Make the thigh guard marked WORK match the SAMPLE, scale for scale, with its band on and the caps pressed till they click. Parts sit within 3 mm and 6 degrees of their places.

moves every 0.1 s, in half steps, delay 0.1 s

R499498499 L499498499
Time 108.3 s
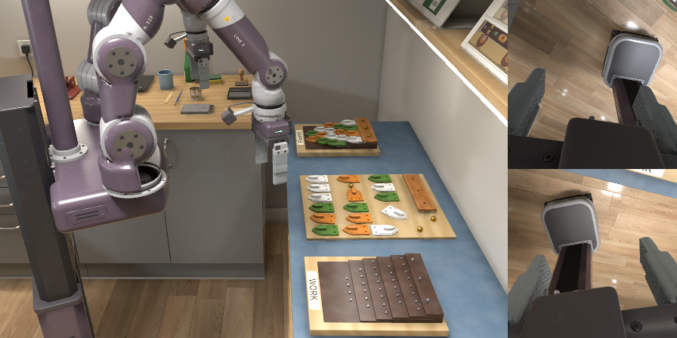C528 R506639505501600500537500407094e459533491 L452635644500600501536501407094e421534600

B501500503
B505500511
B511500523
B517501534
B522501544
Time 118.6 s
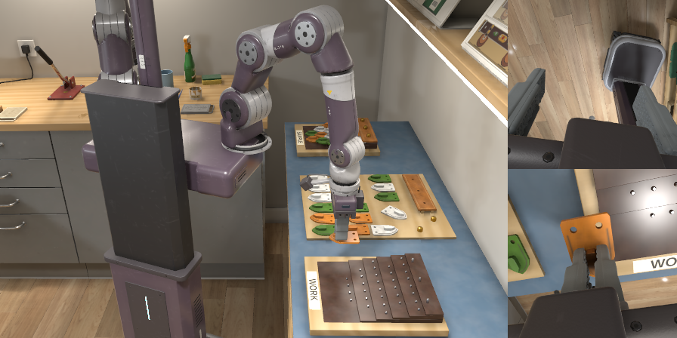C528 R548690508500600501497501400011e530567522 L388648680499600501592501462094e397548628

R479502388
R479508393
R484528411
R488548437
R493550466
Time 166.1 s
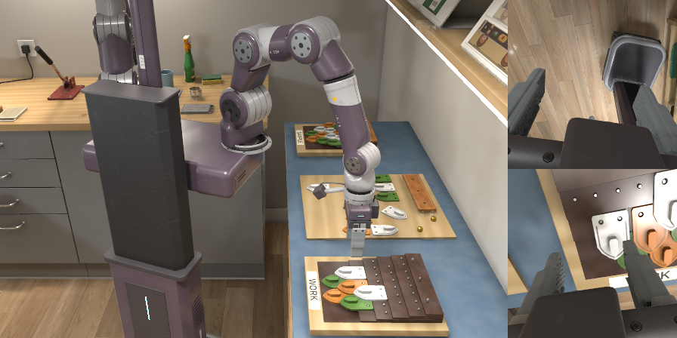C528 R555690503500600499496499400062e529572523 L388648680499600501592501462094e397548628

R485498609e497484562
R484498611e501484561
R485500609
R487500611
R487500611501498501500
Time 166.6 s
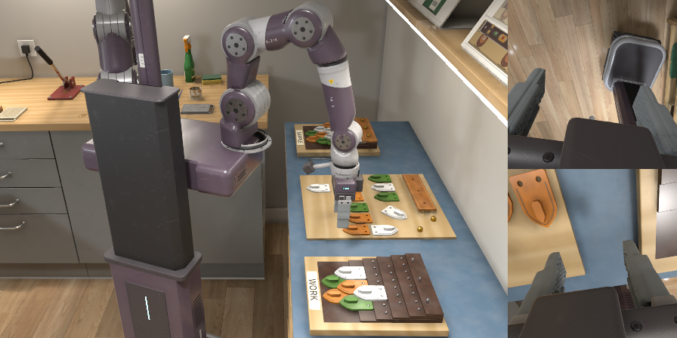C528 R551690533500600499496499400062e528568540 L388648680499600501592501461094e397547628

R487498608
R487498605
R487500605
R488500604
R490500605
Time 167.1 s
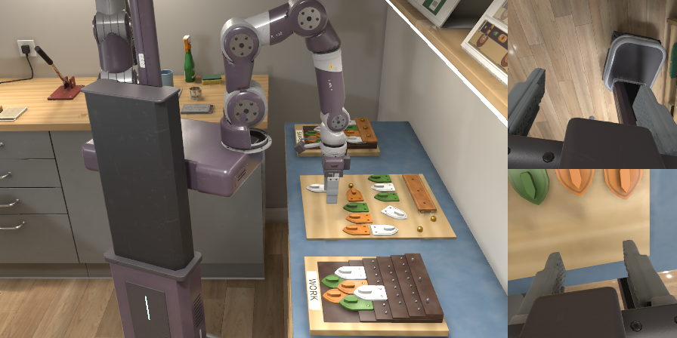C528 R548690562500600499497499400062e528566558 L388648680499600501592501461094e397547628

R488498607503500500500
R487498608
R488500609
R488508609
R489518599
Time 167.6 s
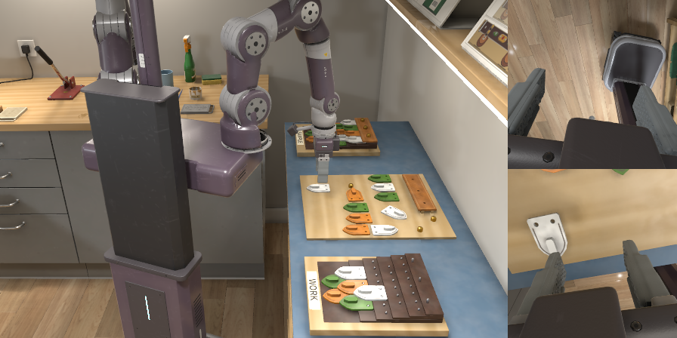C528 R545690591500600498497498400062e525567577 L388648680499600501592501461094e397547628

R492534567503498500500
R497546530
R499532507
R500510500
hold
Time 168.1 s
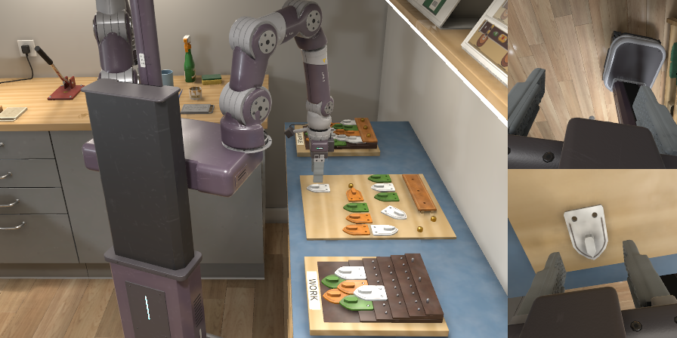C528 R543698603500600499498499400062e527575588 L388648680499600501592501461094e397547628

R499500499
hold
hold
R497518503500500500468
R496536504
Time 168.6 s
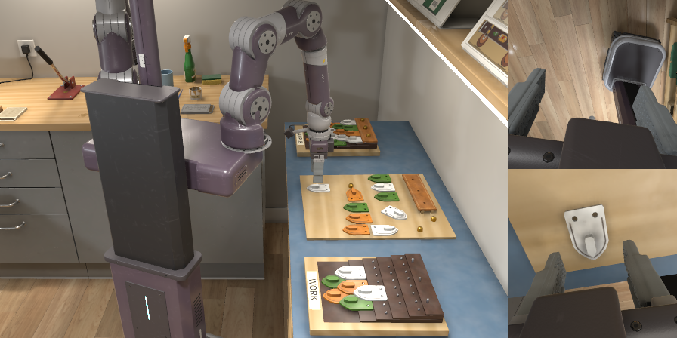C528 R543698603500600500498500400059e527575588 L388648680499600500592501461094e397547628

R497540503
R500534500
R499524499
R499514499
hold
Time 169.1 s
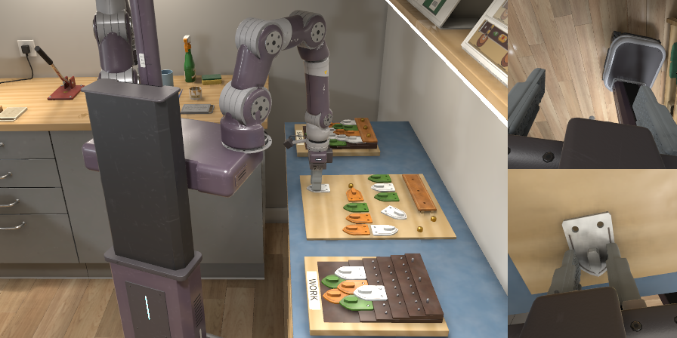C528 R543708604500600499498499400030e530583592 L388648680499600501592501461094e397547628

R500500497
hold
R500500497500500500470
hold
hold
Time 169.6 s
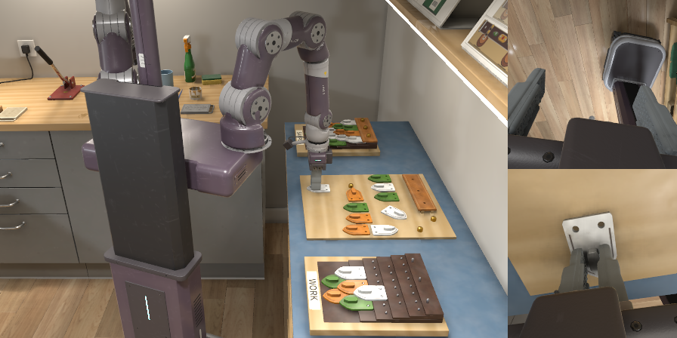C528 R543708604500600500498500400011e530583593 L388648680499600500592501461094e397547628

hold
hold
hold
R500472497
R501442496
R501420482e466436454
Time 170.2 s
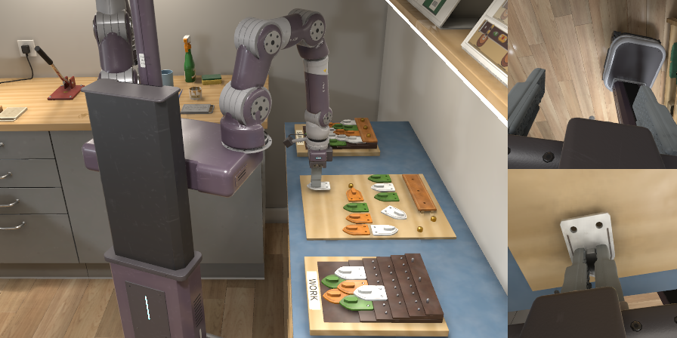C528 R543704604500600500498500400011e530581592 L388648680499600500592501461094e397547628

R503416459e467432442 Le501504499
R506440429
R512470405
R515490393
R515498391
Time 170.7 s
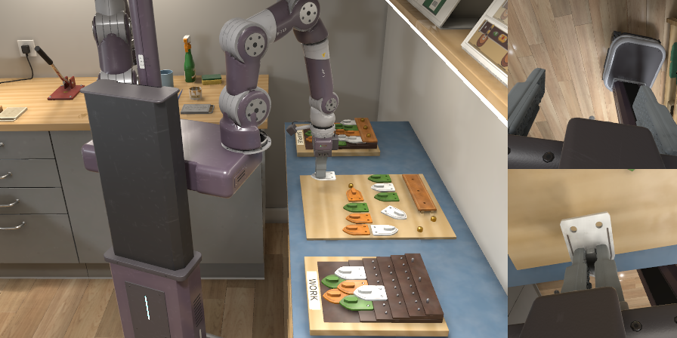C528 R545689587500600501498501400011e524567577 L388648680499600500592501461094e397548628

R513500389
R513498392499500499500
R512498393
R512498393
R513500392
